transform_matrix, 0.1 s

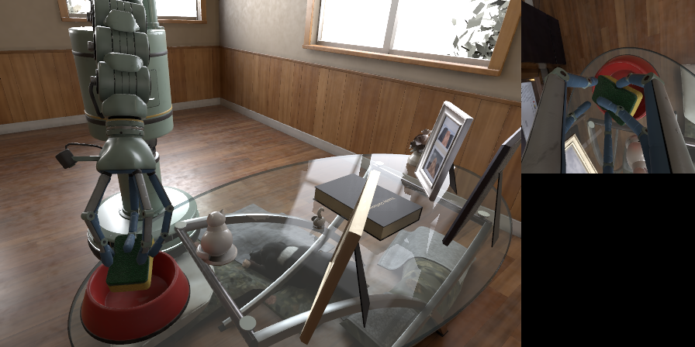R 728 -224 640, 39 -20 -90, -37 86 -35, 48, tips 0 -41 192, 33 -11 192, -9 -12 175, -21 28 192, -39 -13 192. Camera 1206 -314 1013, -72 54 -44, 59 81 4
matrix: -0.843 -0.374 0.386 0.728 -0.473 0.858 -0.202 -0.224 -0.256 -0.353 -0.900 0.640; gripper: 0.048; thumb: 0.000 -0.041 0.192; index: 0.033 -0.011 0.192; middle: -0.009 -0.012 0.175; ring: -0.021 0.028 0.192; little: -0.039 -0.013 0.192

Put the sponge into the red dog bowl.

matrix: -0.843 -0.374 0.386 0.728 -0.473 0.858 -0.202 -0.224 -0.256 -0.353 -0.900 0.623; gripper: 0.047; thumb: 0.000 -0.042 0.192; index: 0.030 -0.010 0.192; middle: -0.008 -0.012 0.176; ring: -0.019 0.026 0.192; little: -0.040 -0.013 0.192
